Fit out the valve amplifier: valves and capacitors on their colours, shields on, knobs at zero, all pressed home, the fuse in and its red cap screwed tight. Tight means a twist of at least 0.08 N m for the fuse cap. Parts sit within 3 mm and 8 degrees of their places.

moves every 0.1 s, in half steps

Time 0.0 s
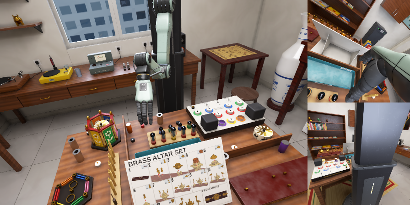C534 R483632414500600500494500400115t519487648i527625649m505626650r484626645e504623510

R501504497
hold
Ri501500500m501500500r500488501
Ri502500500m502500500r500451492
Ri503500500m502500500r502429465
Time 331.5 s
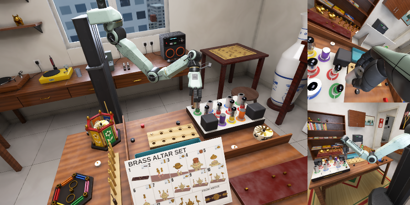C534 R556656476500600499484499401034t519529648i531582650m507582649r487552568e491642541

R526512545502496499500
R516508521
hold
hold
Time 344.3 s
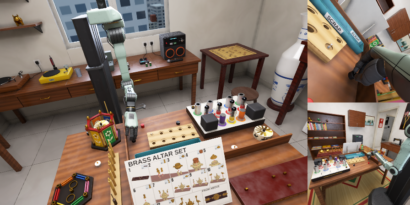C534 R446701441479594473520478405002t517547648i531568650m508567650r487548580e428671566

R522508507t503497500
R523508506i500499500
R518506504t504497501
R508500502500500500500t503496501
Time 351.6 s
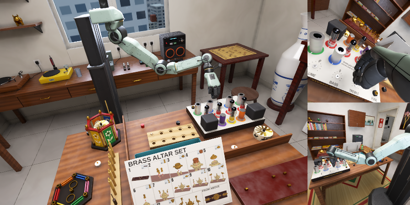C534 R594676505500600499510499401019t519538648i530576650m508577649r487552567e504633553

R551542518501502497500
R543538518
R531532511
R517522502
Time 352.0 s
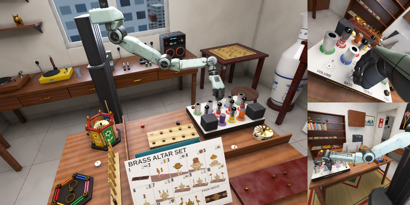C534 R603683509500600500509499400019t518538648i530576650m509577650r487552567e511623554

hold
hold
Rt502516495i499492497
hold
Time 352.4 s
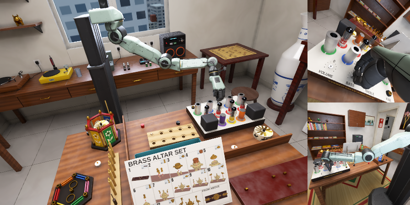C534 R603684509501600500509500400019t518538648i530576650m509577650r487552567e512623555

R504506498500504500500
R504508500500510500500
R505510502500510500500
R504516500
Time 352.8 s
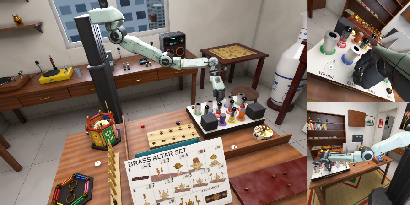C534 R604685510501600499504499400019t518538648i531576650m509577650r487552567e514619555

R504516498
R501516497t503515495m499492497
R501514497
hold
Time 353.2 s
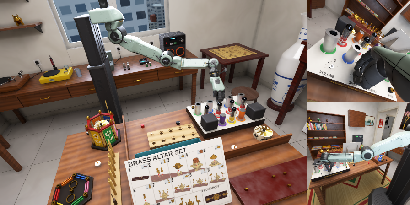C534 R604687510501600499504499400019t519538648i531575649m508576649r487552567e515618555

hold
R504510498501484502500
R504510498501468502500
R501510497500470500500
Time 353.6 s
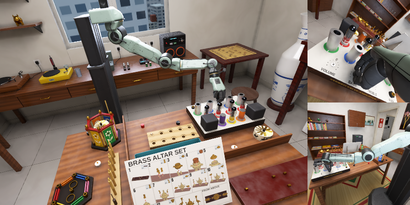C534 R604687510500600499515499401019t520538648i531575649m508576649r487552567e511624555

R501510497500484500500
R501510497
hold
hold
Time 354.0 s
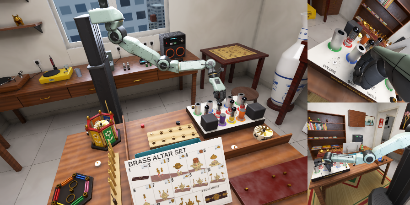C534 R604687510501600499522499403019t520538648i531575649m508576649r487552567e509627554

R501522497t502519494i498491497m500492497
R501534497t502524492i498488496m500490496
R499542498t502525491i498488496
R497550499t502526491i499489497m499490497
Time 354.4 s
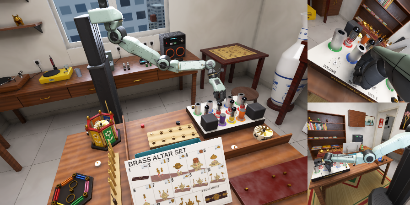C534 R604688510502600499522498403017t520538648i530573649m508575648r487552567e509626554

R498550496m499489497
R500534496
R498536496
R499534498
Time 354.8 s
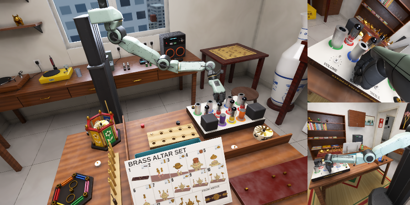C534 R604691510502600500522499403017t519540647i530573649m507577649r487552567e510626554

R499522498
R499510498
R499504498
R499500498
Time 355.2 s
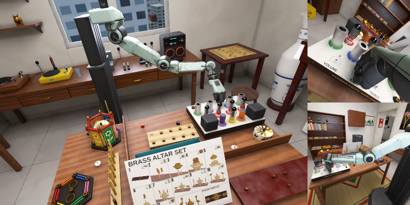C534 R604691510501600500522500402017t520540647i531574649m508577650r487552567e509627554

hold
R501500497t502517495i499493498m500490496
Rt502518494i498492497m500489495
Rt502521493i498490497m500488495
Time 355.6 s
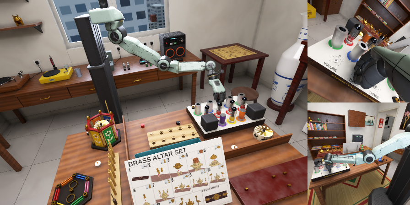C534 R604690510500600499522499403017t520540648i531574649m508577650r487552567e509627554

Rt501514496i499494498m500492497
R502504499t500505499i500498500m500497500
R502506499t499500500i501500500m500501500
Rt500500499i500501500
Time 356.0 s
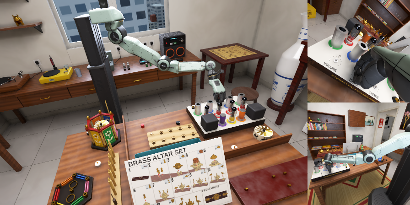C534 R604690510501600499522499403019t520538648i531575650m508578650r487552567e509627554

R502502499t500499500i500501500m500501500
R502498499m500501500
R502494499t500497500i500503500m500503500
R501480497t500496500i500505500m500505500
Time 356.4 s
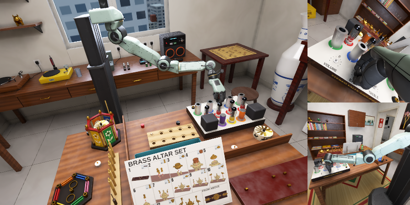C534 R604689510501600499522499403023t520537648i531576650m508580650r487552567e509627554

R501468497i500504500m500503500r500500501
R501476497t500497500m500501500r500498503
Rt500497500i500501500m500498499r500497507
Rr500497508
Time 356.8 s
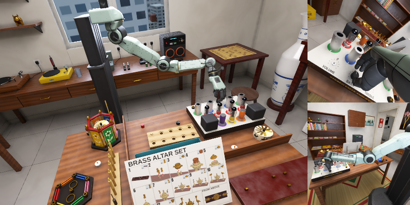C534 R604684510501600499522499403030t520533648i531580650m508583650r487550570e508627555

Rm500499500r500498508
hold
Rr500500503
Rt500502501i500497500m500497500r500500502
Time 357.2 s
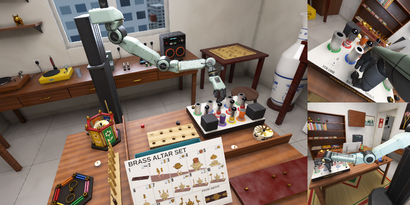C534 R604684510501600499522499403031t520531648i531581650m508582650r487548579e509627555

Rt500503501i500495500m500495500
Rm500495500
Rt500505500i500495500m500495500
Rt500505500i500495500m500495500
